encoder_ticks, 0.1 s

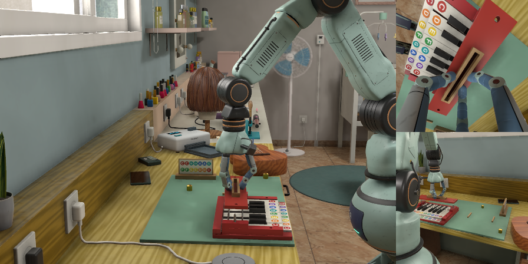R joints -19 16 114 -5 40 21, 390 138 109, 0 0 -100, 100 2 0, 23, tips 0 -21 146, 16 10 145, -16 10 145. Torso joints 196. Base. Camera 371 1483 521, 8 -98 -20, -100 -8 -1
1835,2230,3344,1988,2506,2292,23,0,-21,146,16,10,145,-16,10,145,196,0,0,2048

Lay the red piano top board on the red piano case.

1832,2233,3349,1988,2495,2311,8,0,-5,138,11,-1,141,-11,-1,141,196,0,0,2048
